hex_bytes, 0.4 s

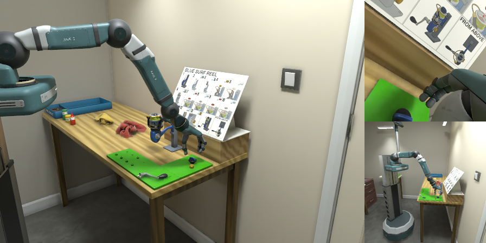R 46 517 1187, 0 100 0, 91 0 41, 52, tips 15 14 125, 24 80 125, 7 80 125. Base. Camera 1391, 0 30 95, 100 0 0

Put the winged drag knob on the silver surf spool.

87B8349628027FB7DF752800800800800800800800800800800800800
